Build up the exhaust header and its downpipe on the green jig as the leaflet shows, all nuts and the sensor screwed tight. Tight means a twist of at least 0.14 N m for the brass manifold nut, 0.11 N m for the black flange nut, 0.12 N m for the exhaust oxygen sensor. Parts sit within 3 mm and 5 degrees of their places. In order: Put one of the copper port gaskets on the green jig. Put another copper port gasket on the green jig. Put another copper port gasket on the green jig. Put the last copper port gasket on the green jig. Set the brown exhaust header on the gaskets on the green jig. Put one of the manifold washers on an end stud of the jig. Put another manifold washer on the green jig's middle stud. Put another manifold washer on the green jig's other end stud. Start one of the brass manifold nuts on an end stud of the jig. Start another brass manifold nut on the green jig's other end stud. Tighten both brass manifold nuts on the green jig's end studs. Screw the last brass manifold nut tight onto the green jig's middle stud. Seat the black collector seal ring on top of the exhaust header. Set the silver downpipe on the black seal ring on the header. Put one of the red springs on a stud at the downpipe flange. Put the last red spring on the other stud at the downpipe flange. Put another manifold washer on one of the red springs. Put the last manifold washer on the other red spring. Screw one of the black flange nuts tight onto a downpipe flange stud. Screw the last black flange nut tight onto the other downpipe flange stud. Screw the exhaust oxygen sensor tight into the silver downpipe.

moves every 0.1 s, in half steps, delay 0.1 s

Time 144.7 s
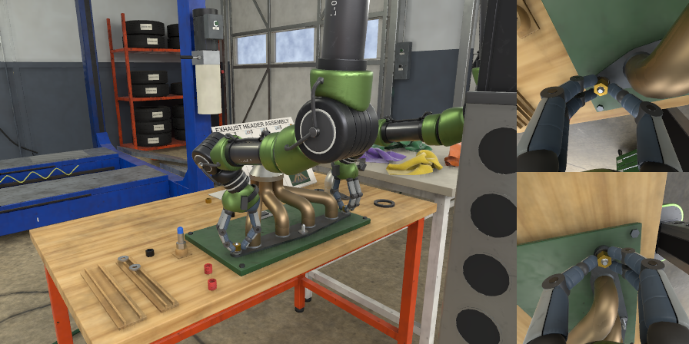C515 R571605531505600491557490418014t500485646i512515647m488516646e632525458 L490605466491600498597510524013t500515646i512484647m488485647e535526402

Rt500505498i500496499m500496499 Lt500491496i500507497m500507497
R501500498500504500500t500511495i500492496m500492497 L501500498500506500500t500486493i500512495m500512495
R503500500500530500500i500491496 L501498498500532500500t500485492i500512495m500513495
R504500498500564500500 L501498496500564503500t500485493i500512496
R506498499500598500500t500511496i500492497m500492497 L501498496501598508500
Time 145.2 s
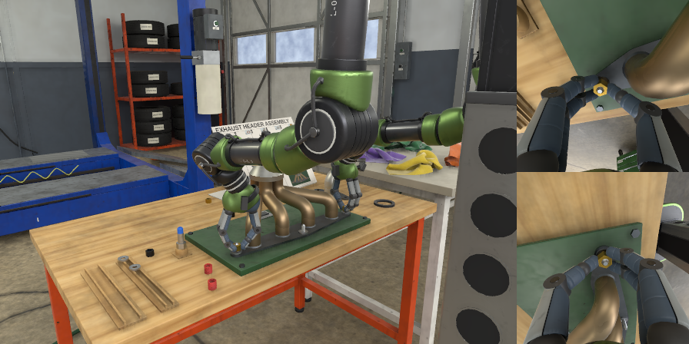C515 R571605531505600491556490418010t500487645i512513646m488514646e632525458 L490605466491600498597510523009t500513645i512485646m488487646e535526402

R507498498500622500500t500512495i500491497m500491497 L501496493503622512500
R507498498498638499500t500513494m500490496 L501496493506638518500
R507498498496648499500t500515493i500490496m500490496 L499496492509646517500
R507498498493652499500t500516493i500490496m500489496 L497496495507650513500
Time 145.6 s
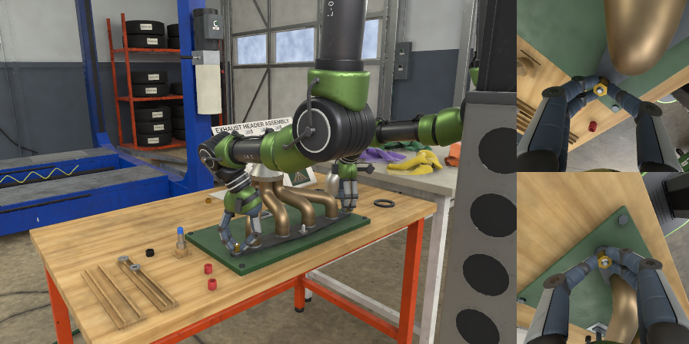C515 R571605531500599489511489401009t500487645i512512646m488514646e631525461 L490605466487599504596514474009t500512645i512486646m488488646e534526403

R507498498493654502500 L495496496503652505500
R507498495496654502500 L494496498496652502500
R505498494497654500500 L493496502491652498500
R503498492498652499500 L493496502490652500500
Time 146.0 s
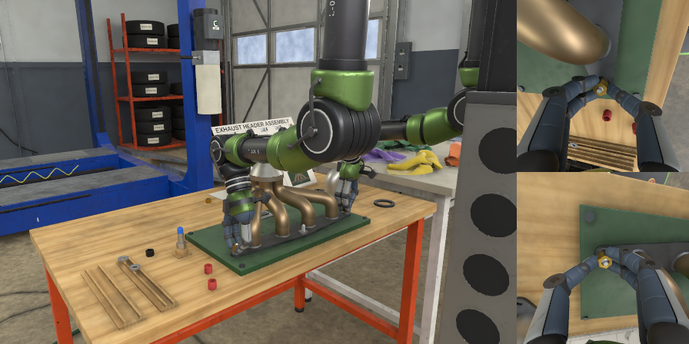C515 R572605531488599491430485431009t500487645i512512646m488514646e626526466 L490605465492598519540521411009t500512645i512486646m488487646e535526402

R502496491497652500500 L495496503492654501500
R502496491499652504500 L496496505495654503500
R502496491500652510500 L498496506498654503500
R499496492501652511500 L498498506499654504500
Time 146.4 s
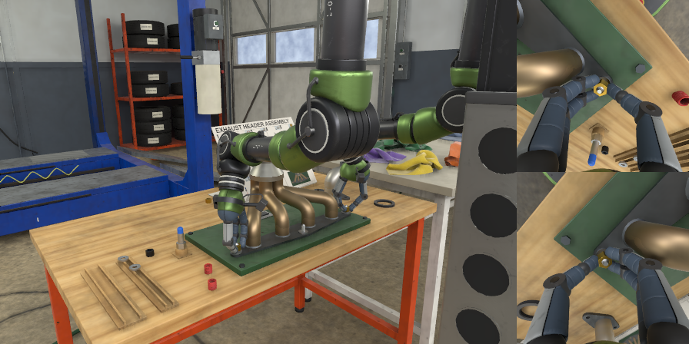C515 R572605530484599502401484503009t500487645i512512646m488514646e622526470 L489605465507599515463517409008t500513645i512487646m488488646e535526402

R498496493503652510500 L499498507498654506500
R497496495498652503500 L501498506498654509500
R495496496491652498500 L502498507499652512500
R494498501482652496500 L505498507501652511500
